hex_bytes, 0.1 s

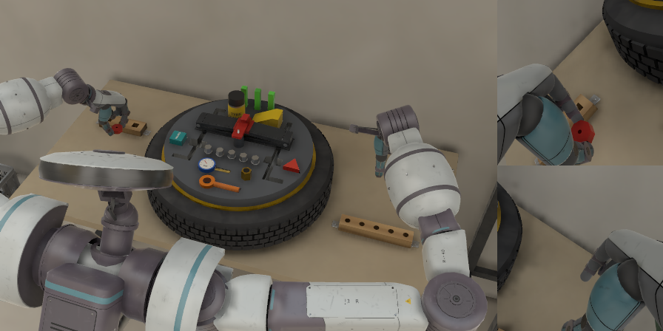R 366 1121 1175, 1 100 0, 32 0 95, 45, tips 22 13 153, 22 103 155, 9 55 93. L -433 1282 1500, 0 100 1, -64 0 -77, 15, tips 21 -32 153, 23 -82 155, 8 -54 85. Base. Camera 1359, 0 70 72, 100 0 0

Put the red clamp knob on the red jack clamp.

8008008008008008009E48008008008008008008008008008E37CD762805803783FF28008008008008008008018007E7800800800
